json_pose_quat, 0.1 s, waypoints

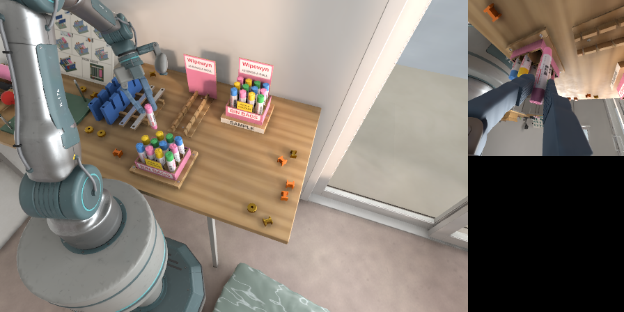R 414 21 172, -36 -49 -79, 76 -65 5, 22. Base. Camera -137 -446 827, 57 18 -80, 33 -94 2
{"arm": {"position": [0.414, 0.021, 0.172], "rotation": [0.157, 0.863, 0.390, -0.280], "gripper": 0.022}, "base": [0.000, 0.000, 0.000]}

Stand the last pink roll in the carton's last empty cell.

{"arm": {"position": [0.385, 0.018, 0.173], "rotation": [0.179, 0.828, 0.395, -0.356], "gripper": 0.019}, "base": [0.001, -0.001, 0.000]}
